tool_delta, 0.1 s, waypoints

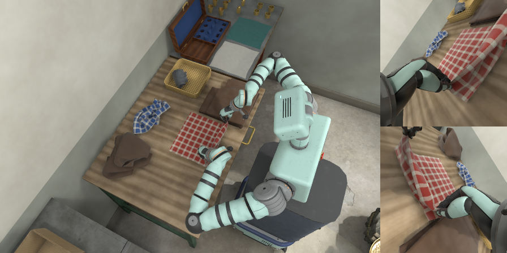R 129 1255 762, 10 99 -1, -99 11 4, 0, tips 12 36 105, 18 41 105, 3 40 106. L 7 1258 554, -2 100 2, 76 3 -65, 0, tips 14 -33 106, 18 -45 106, 4 -40 105. Base. Camera 2148, -4 86 50, 100 5 0

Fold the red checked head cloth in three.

R484539507499501508500t506533480i497480489m502486491 L494477513512499494500t503463479i498524487m500511493 B500499500
